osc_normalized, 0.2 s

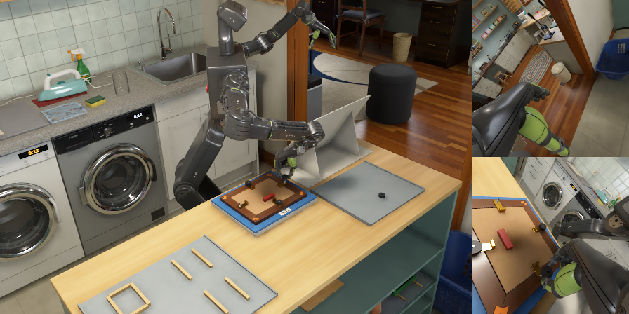R 208 -436 83, 0 0 -100, -90 44 0, 9, tips 15 31 124, 16 65 125, 6 45 63, -10 43 56, -22 42 51. L 508 338 331, 0 0 -100, -100 0 0, 96, tips 15 12 123, 21 -106 124, 4 -106 125, -13 -107 122, -28 -104 102. Base. Camera -5 -1944 1061, 2 86 -50, 100 -5 -6

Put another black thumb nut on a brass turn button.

[0.006, -0.007, -0.018, 0.000, 0.000, 0.000, 1.00, 0.000, 0.000, 0.000, 0.000, 0.000, 0.000, 0.000, 0.000, 0.000, 0.000, 0.000, 0.000, 0.000, 0.000, 0.000, 0.000, 0.000, 0.000, 0.000, 0.000, 0.000, -1.00, 0.000, 0.000, 0.000, 0.000, 0.000, 0.000, 0.000, 0.000, 0.000, 0.000, 0.000, 0.000, 0.000, 0.000, 0.000, 0.000, 0.000, 0.000]
